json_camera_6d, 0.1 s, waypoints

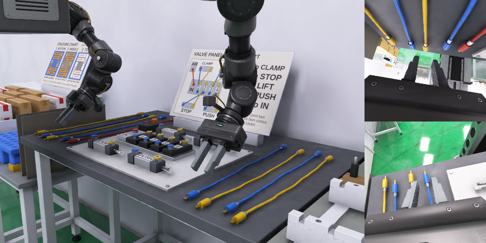R 47 106 800, -50 77 -39, -74 -16 65, 29. L -435 -1 1235, -59 75 -29, 62 19 -77, 29. Camera 345, 1 -97 -23
{"right": {"position": [0.047, 0.106, 0.800], "rotation": [-0.442, -0.616, -0.652, -0.743, -0.156, 0.651], "gripper": 0.029}, "left": {"position": [-0.435, -0.001, 1.235], "rotation": [0.520, 0.636, 0.571, 0.615, 0.185, -0.766], "gripper": 0.029}}

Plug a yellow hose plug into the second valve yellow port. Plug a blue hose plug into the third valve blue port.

{"right": {"position": [0.041, 0.122, 0.796], "rotation": [-0.435, -0.614, -0.659, -0.749, -0.160, 0.644], "gripper": 0.029}, "left": {"position": [-0.444, 0.014, 1.233], "rotation": [0.522, 0.638, 0.567, 0.612, 0.184, -0.769], "gripper": 0.029}}
